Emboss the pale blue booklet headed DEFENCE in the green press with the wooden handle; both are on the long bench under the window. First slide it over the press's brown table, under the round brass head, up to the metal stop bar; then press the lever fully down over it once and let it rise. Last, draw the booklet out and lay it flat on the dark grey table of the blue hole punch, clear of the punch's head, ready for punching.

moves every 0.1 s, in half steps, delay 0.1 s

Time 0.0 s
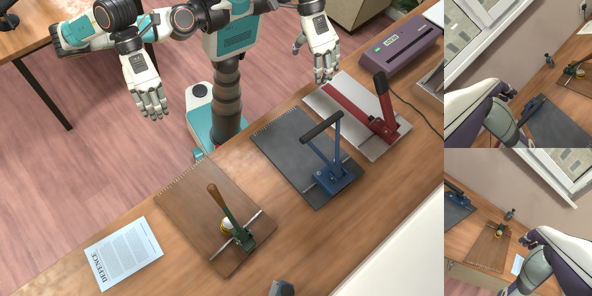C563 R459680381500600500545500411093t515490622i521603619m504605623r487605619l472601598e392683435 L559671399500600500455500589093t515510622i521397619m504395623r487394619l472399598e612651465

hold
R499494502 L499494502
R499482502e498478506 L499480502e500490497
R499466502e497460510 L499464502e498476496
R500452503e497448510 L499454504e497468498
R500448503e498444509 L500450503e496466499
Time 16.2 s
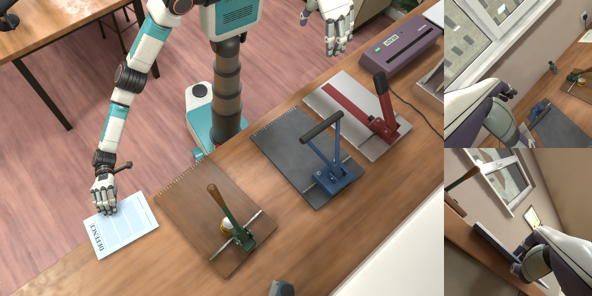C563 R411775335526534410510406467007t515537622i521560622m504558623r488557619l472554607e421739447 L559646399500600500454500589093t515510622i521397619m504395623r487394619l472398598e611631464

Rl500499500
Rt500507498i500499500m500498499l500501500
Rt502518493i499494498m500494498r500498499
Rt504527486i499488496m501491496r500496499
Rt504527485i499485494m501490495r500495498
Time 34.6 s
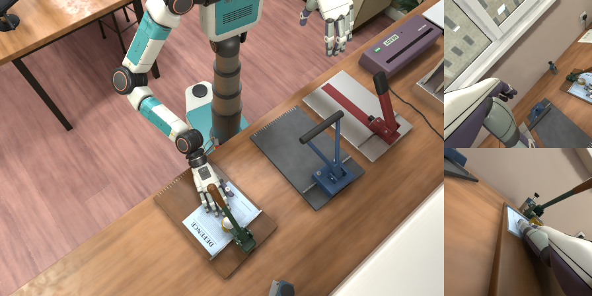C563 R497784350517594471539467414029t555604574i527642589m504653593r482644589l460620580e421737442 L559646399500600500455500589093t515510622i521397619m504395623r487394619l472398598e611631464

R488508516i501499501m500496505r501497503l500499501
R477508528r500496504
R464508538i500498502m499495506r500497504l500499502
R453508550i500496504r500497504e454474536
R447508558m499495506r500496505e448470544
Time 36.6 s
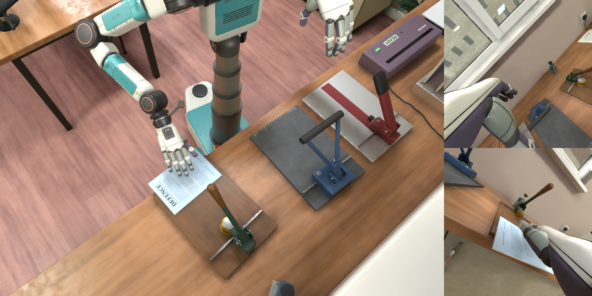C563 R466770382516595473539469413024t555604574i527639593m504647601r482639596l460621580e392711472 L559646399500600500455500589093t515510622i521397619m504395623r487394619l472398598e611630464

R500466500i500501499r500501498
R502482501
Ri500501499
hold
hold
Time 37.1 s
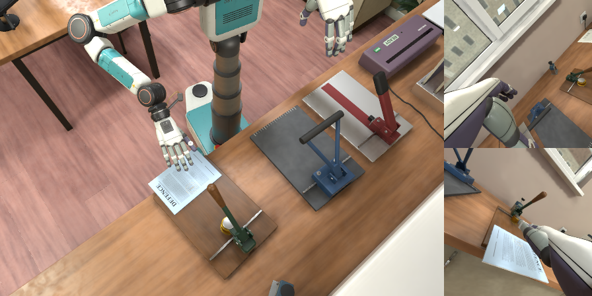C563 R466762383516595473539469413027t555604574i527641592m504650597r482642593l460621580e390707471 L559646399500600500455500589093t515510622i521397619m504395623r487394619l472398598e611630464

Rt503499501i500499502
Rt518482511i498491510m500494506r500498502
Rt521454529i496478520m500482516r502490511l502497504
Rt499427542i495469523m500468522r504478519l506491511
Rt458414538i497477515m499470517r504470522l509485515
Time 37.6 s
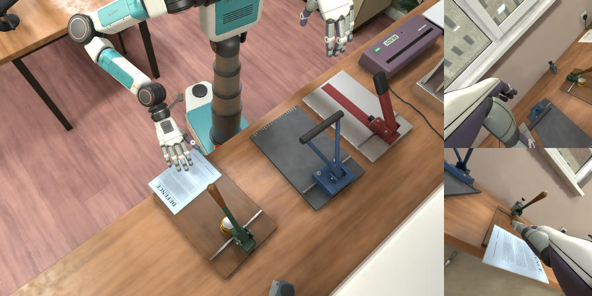C563 R467762383516595473539469413036t572585587i525631603m504642605r483638597l460620581e390707471 L559646399500600500454500589093t515510622i521397619m504395623r487394619l472398598e611630464

Rt446432520i498484508m499478510r503478514l509485513
Rt456463504m500485504
Rt480483497r501493503l503495504
Rt492491497m500496500
R496500499498498499500t496498498i500497501m500496500r500494501l501497502
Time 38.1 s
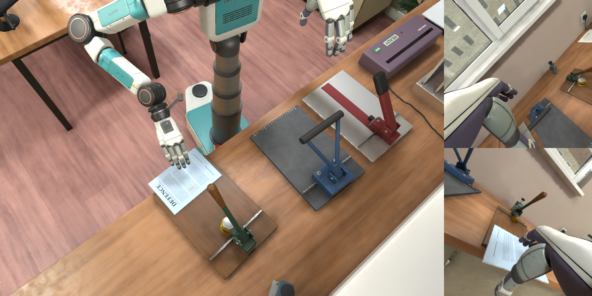C563 R467762383516595473539469413093t519495624i521604619m504606623r487608618l471602598e390707471 L559646399500600500454500589093t515510622i521397619m504395623r487394619l472398598e611630464

R493502500495492496500t497505499i500494502m500493500r500492500l501495503
R488506499490486493500t498509500i500491503m500490500r500491500l500493503
R484508498487482488500t499510500i500490503m500489500r500490500l500493504
R480510497485476486500t500510500i500490502m500489500r500490500l500493503
R478512496482474487500t500510499i500490501m500489500r500489500
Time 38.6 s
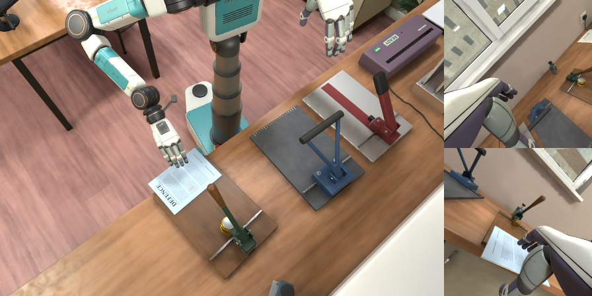C563 R464763382524592469545461420080t515500622i521594622m504595623r488595620l472594602e388704473 L559647399500600500455500589093t515510622i521397619m504395623r487394619l472398598e611630464

R476512495482472484500t500509500i500490501m500489500r500489500l500494502
R476512495482472484500t500508500i500490500m500490500r500490500l500493502
R476512495482472484500t500507500i500489500m500490500r500490500l501492502
R479512495482472484500t500506500i500490500m500489500r500489500l501494502
R479512495482472484500t500506500i500496500m500494500r500495500l500494501e507518473
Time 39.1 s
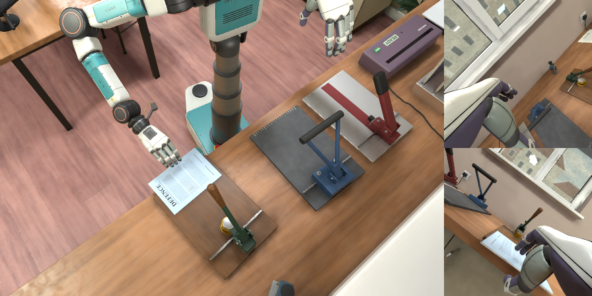C563 R459766380545581463557442442049t515514622i521578623m504578623r488578620l472584606e387699468 L559646399500600500455500589093t515510622i521397619m504395623r487394619l472398598e611630464

R479512495480472483500t500507500i500496500m500496500r500495500l500493501e511526471
R481512496481476481500t500507500i500497500m500498500l500492501
R485512494479482477500t500499499i500496499m500498499
R492512494480488473500t501510497i500491499m500496499
R498510496483494470500t500503500i501500500m499500500
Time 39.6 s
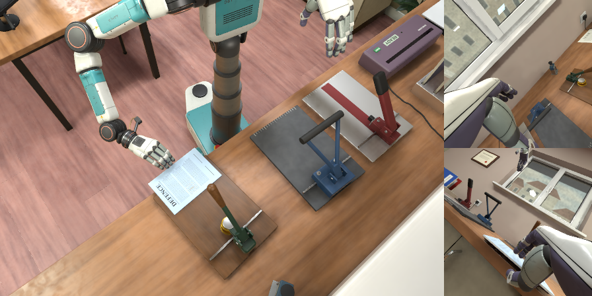C563 R454769378567564462556423468033t515522622i521570623m504570623r488570620l472573608e390707461 L559647398500600500455500589093t515510622i521397619m504395623r487394619l472398598e611631464

R504508495483498470500t500505499i500501500m500499500
R508508493486500472500t501512497i500495499m500497499
R509508494489500477500t499499500i500502500m500501500
R505506496492500484500t499496502
R501502498496500492500t499493502
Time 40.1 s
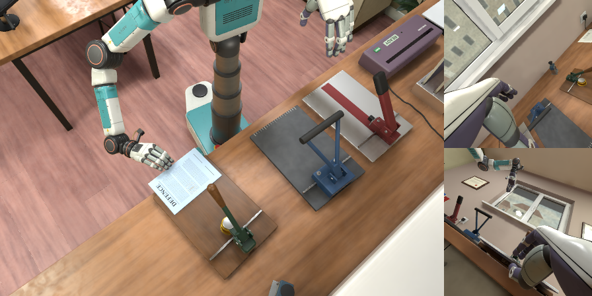C563 R455771377582538456534408482018t516533620i521565622m504567622r488570620l472572608e401724459 L559647399500600500455500589093t515510622i521397619m504395623r487394619l472398598e611631464

R499500502t500497501
hold
hold
hold
R506498492t500504500i500499500m500497500r500495500l500495500
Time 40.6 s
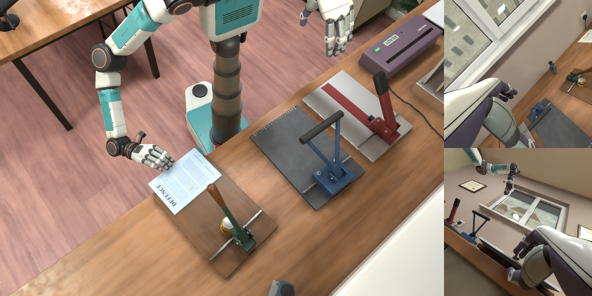C563 R455771377583534456530406484029t515526622i521570623m504569622r488570620l472572608e403727458 L559646399500600500455500589093t515510622i521397619m504395623r487394619l472398598e611631464

R514498485t500505500i500497500m500496500r500494500l500494500
R519500481t500505500m500496500r500493500l500494500
R520500480t500504500i500497500m500496500r500494500l500495500
R516498482t500504500i500497500m500496500r500494500l500496500
R512498487t500504500i500497500m500496500r500494499l500496500
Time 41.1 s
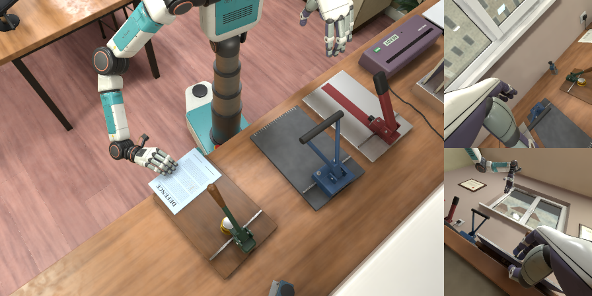C563 R459771373583534456530406484019t515531622i521567623m504564623r488562620l472565608e405728456 L559647399500600500455500589093t515510622i521397619m504395623r487394619l472398598e611631464

Rt500504500i500497500m500496500r500494499l500496500
Rt500504500i500497500m500496500r500494500l500496500
R500500500t500504500i500497500m500496500r500501500l500495500
Rt500504500i500496499m500496500r500501500l500495499
Rt500504500i500496499m500498500r500501499l501495499
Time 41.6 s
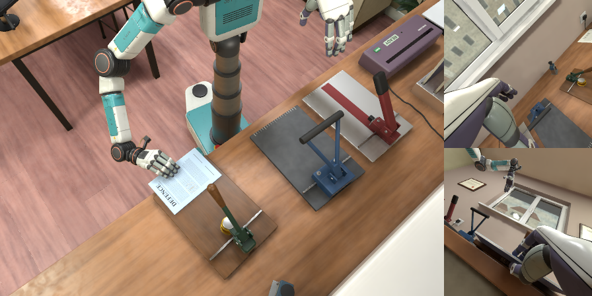C563 R460771371583534456530406484008t515537622i521562623m504558623r487556620l472558608e406729454 L559646399500600500455500589093t515510622i521397619m504395623r487394619l472398598e611630464

Rt500505500i500498500m500501500
Rt500499500i500501501l500499500
Ri500501500
Ri500497499
Ri500499500m500499500
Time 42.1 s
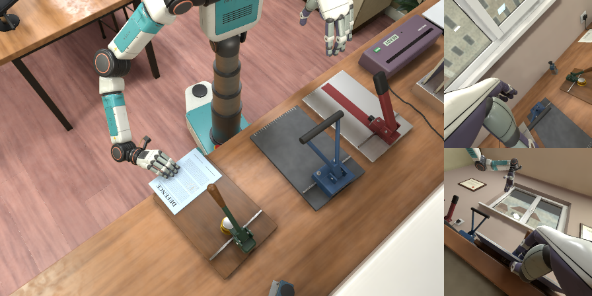C563 R461771371583534456530406484006t515539622i521560622m504559623r487558619l472554607e406729454 L559646399500600500454500589093t515510622i521397619m504395623r487394619l472398598e611631464

Ri500501501
Rt501512496i499500500m501496499r500499500l500504501
Rt503523490i499493498m501493497r501497499
Rt504529484i499488496m501490496r501495498
R500496500m500490495
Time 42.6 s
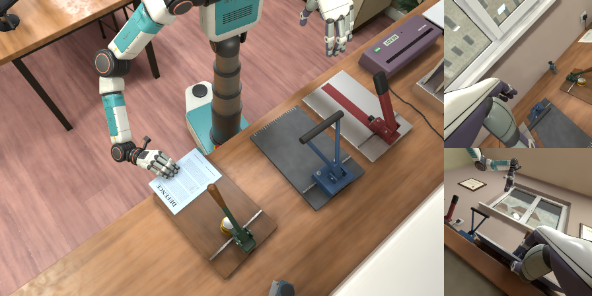C563 R461771371583535456530406484002t516542621i521559622m504559623r487558620l472557607e406729454 L559647399500600500455500589093t515510622i521397619m504395623r487394619l472398598e611631464

R500486500i500488496m500489495
R500474500498500499500l500499500
R501462498498500496500
R504450498499502494500
R512434497498502493500
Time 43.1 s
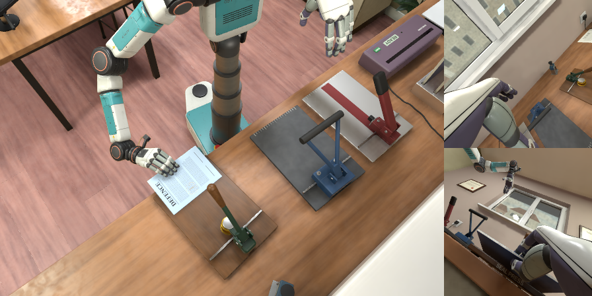C563 R461766370583533455529406485000t516544621i521559622m504558623r488557619l472557608e404727455 L559647399500600500455500589093t515510622i521397619m504395623r487394619l472398598e611631464

R523428499498502493500t502524487i499485495m501489495
R548446513496502495500
R573466529498504496500t501522488i499483494
R587482537
R591494542498502499500
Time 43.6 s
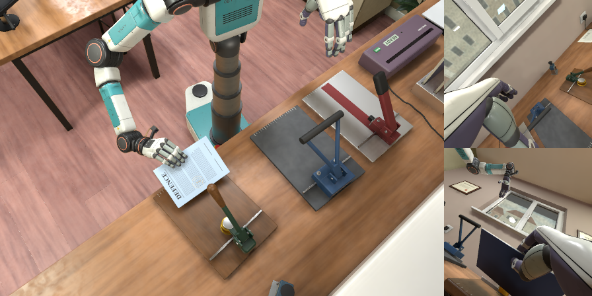C563 R472751373584528453524404486000t517545620i521561622m504557623r488555618l472557607e400724461 L559647399500600500455500589093t515510622i521397619m504395623r487394619l472398598e611631464

R592500541498502499500
R592500541
R593498542500502500500
R593498542
R593498542498502499500t500521489i500482494r500499500
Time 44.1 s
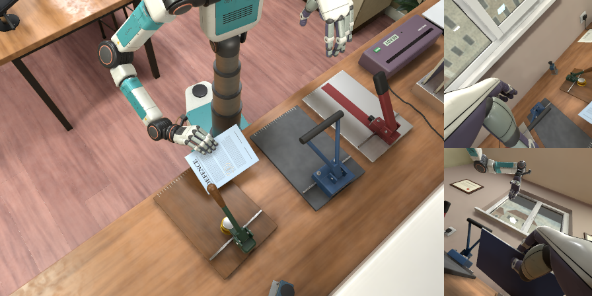C563 R497751384582528451524404485000t517545620i520561622m504557623r488555618l472557607e407733469 L559647399500600500455500589093t515510622i521397619m504395623r487394619l472398598e611630464

R593500542
R593500542500502500500
R591500542
R591498542500502500500i498483494r500497499
R591498542
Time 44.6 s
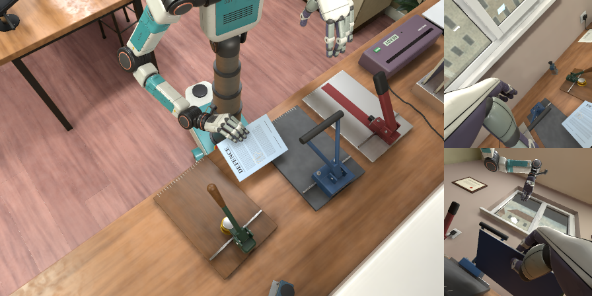C563 R523751395581528449523404485000t517545620i522560622m504557623r488555619l472557607e421744475 L559647398500600500455500589093t515510622i521397619m504395623r487394619l472398598e611630464

R592498541500502500500
R595500540
R592500541
R586504539500500503500
R567514530504502508500
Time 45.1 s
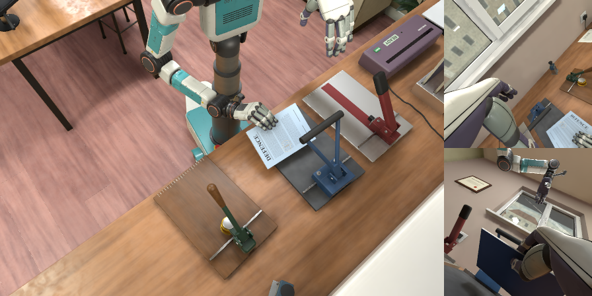C563 R549751406580528447523404484000t517545620i520560622m504557623r488554619l472557607e440753482 L559647399500600500455500589093t515510622i521397619m504395623r487394619l472398598e611631464

R546526519509502514500
R523534509511500518500t499521489
R506534502513500517500
R498526499510500513500
R500518500507498510500
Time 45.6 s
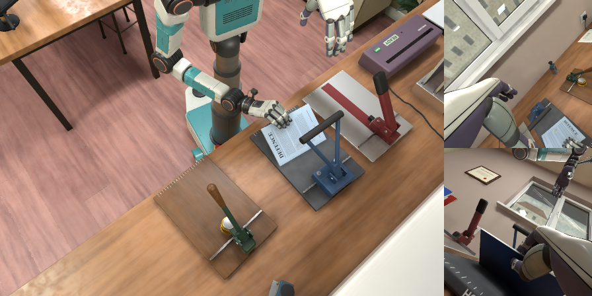C563 R560758410575542449535409477000t516544620i520560622m504557623r488554619l472557607e449755484 L559646399500600500455500589093t515510622i521397619m504395623r487394619l472398598e611631464

R500510500
hold
hold
hold
R500500500504500505500t499512495i500492498m500495498r500499500
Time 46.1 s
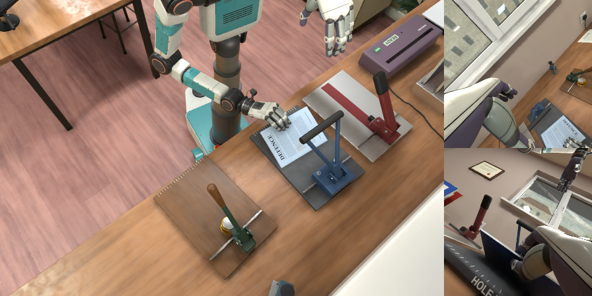C563 R560761410574547451539412474000t516543621i520559622m504557623r488554619l472557607e448755483 L559647399500600500455500589093t515510622i521397619m504395623r487394619l472398598e611631464

R503502500507500510500t501500500i500501500m500501500r500499500
R503500500508500513500t500500499r500501500l500501500
R503502500509500514500t500500499i500501500
R503502500509500514500i500501500m500501500r500502500l500502500
R503500500509500514500t500500499i500502500r500502500l500502500
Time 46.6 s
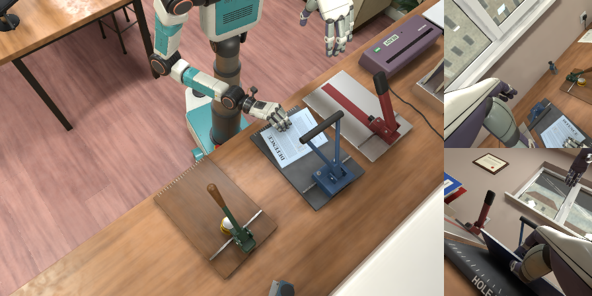C563 R560762410568558455548418468004t516540622i520560622m504558623r487555619l472557608e447755481 L559647399500600500455500589093t515510622i521397619m504395623r487394619l472398598e611631464

R503500500511500516500t499496500i500509501m500506500r500506500l500505500
R501502498511500516500t499488500i500511500m500510500r500508500l499511500
R500500500509500514500t499483500i500513500m500511500r500508500l500512500
R502500501509500514500t499480499i500512500m500510500r500510500l501511500 L498498503
R504500501509500514500t500480498i501512500m500510500r500511501l501509500
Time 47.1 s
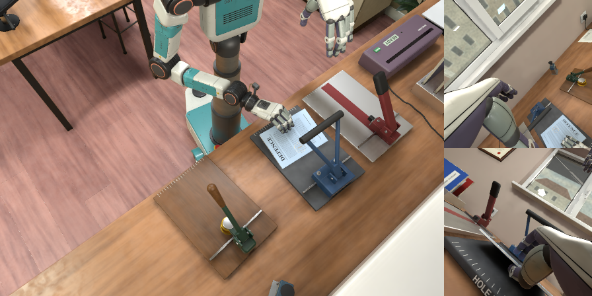C563 R561763410560570460558428461027t515528622i520572623m504568623r487564619l471568608e447755477 L559647399500600500454500589093t515510622i521397619m504395623r487394619l472398598e611631464

R505502496509500514500t500482498i501510500m500509500r500512501l501509499
R504500495509502514500i500506500r500510500l500508499
R502502497511502516500t500493499i500501500
R503504500511500516500t499494500e511504471
R506504499511498516500t499496500i500498500
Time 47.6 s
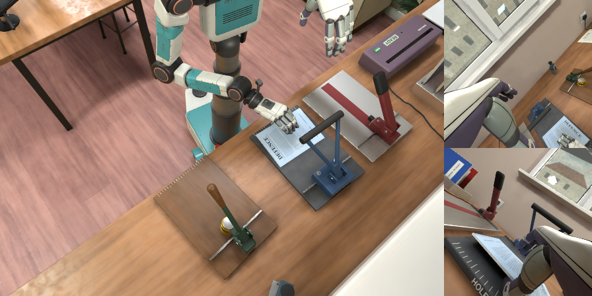C563 R562764410549581467567441455057t516510619i521585623m504580623r487580619l472581606e450756472 L559646399500600500455500589093t515510622i521397619m504395623r487394619l472398598e611631464

R506504499509498514500i500498500
R506502499509500514500t500499500i500497500
R506502499509500514500t499496501i500497500
R506502499509500514500t500497500
R502502501508500513500t500497500e515500479
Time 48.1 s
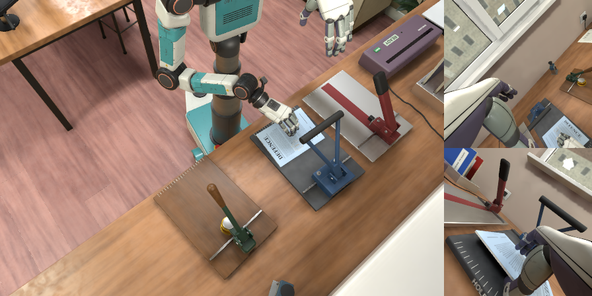C563 R563765409537590475574456450056t515510619i521581623m504580623r487581619l472582606e455757465 L559646399500600500455500589093t515510622i521397619m504395623r487394619l472398598e611631464

R498500506506500509500e504498478
R496500509505500506500e497496480
R494500511505500506500t500497500e497496483
R495496514504500505500t500498500e497498490
R493490517502500504500t500497500
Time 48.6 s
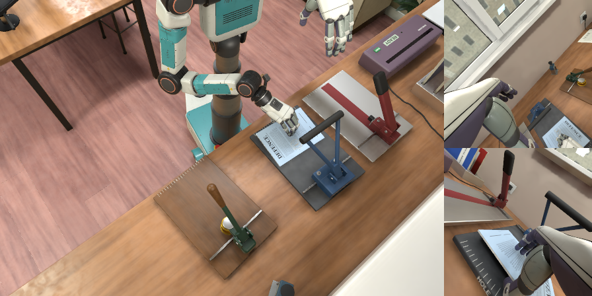C563 R562766412528594482578467447058t515508619i521580623m504580623r487581619l472582606e456756459 L559646399500600500455500589093t515510622i521397619m504395623r487394619l472398598e611631464

R489474519502500504500t500499500
R485458521t500502501
R477442511500498500500t500507502
R465434497500494500500t501508502
R446440472500488500500t501508501
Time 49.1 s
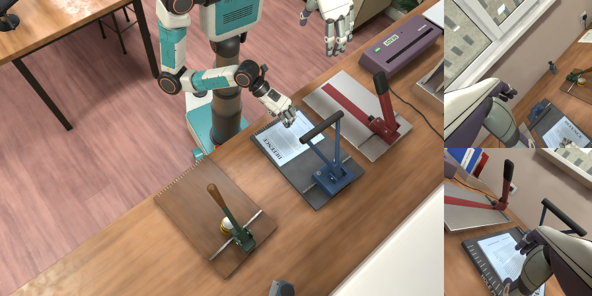C563 R558757416526595483579469447057t514509620i521580623m504580623r487581619l472582606e456756459 L559646399500600500455500589093t515510622i521397619m504395623r487394619l472398598e611631464

R429452455502482501500t500503501
R429460455500482500500
R437466464500486500500 L498498503
R456474472500490500500
R473484480500494500500
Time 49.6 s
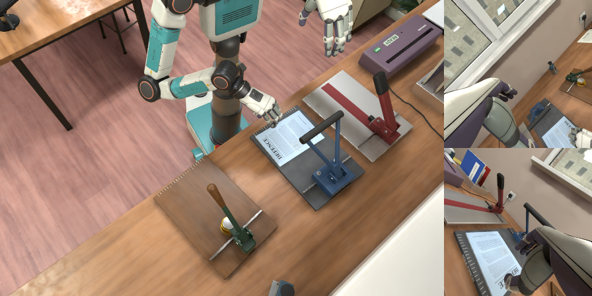C563 R541744406528595486586469459051t515515622i521580623m504580623r487581619l472582606e440748444 L558646399500600500455500589093t515510622i521397619m504395623r487394619l472398598e611631464

R488492489500496500500
hold
hold
hold
R499500502
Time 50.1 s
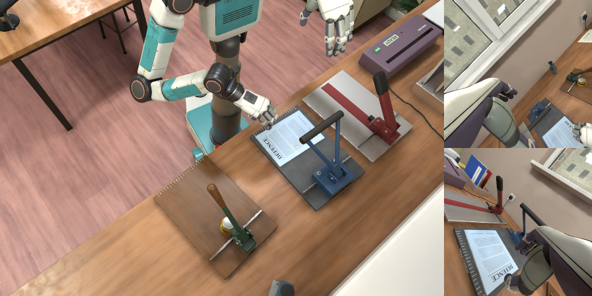C563 R537742403529595487587469462051t515515622i521580623m504580623r487581619l472582606e435745440 L559646399500600500454500589093t515510622i521397619m504395623r487394619l472398598e611631464

hold
hold
hold
hold
hold
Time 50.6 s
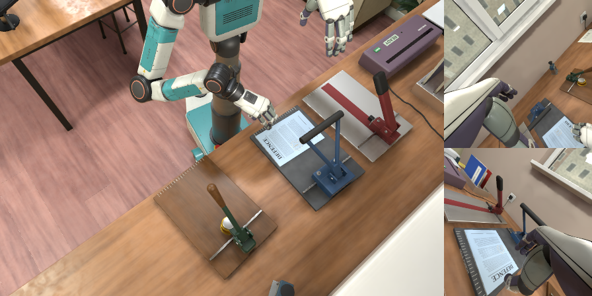C563 R537742403529595487587469462051t515515622i521580623m504580623r487581619l472582606e435745440 L559646399500600500455500589093t515510622i521397619m504395623r487394619l472398598e611631464

hold
hold
hold
hold
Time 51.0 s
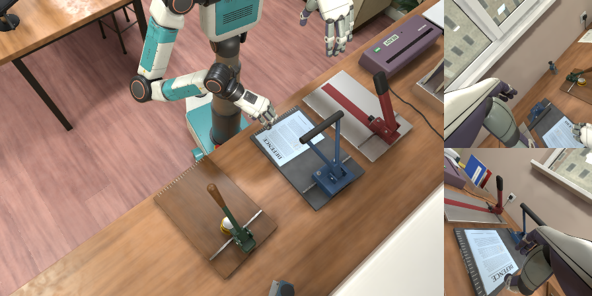C563 R537742403529595487587469462051t515515622i521580623m504580623r487581619l472582606e435745440 L559646399500600500455500589093t515510622i521397619m504395623r487394619l472398598e611631464

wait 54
L498498503
hold
hold
hold
hold
hold
hold
hold
hold
hold
hold
hold
hold
hold
hold
hold
hold
hold
hold
L499498504
R500500500
R501500498
hold
hold
hold
L500500500
hold
hold
hold
hold
hold
hold
hold
hold
hold
hold
hold
hold
hold
L498498503
hold
hold
hold
R500500500
hold
hold
hold
hold
hold
hold
hold
hold
hold
hold
hold
hold
hold
hold
hold
hold
hold
hold
hold
hold
hold
L502500501
hold
hold
R499498502
L500498500
done
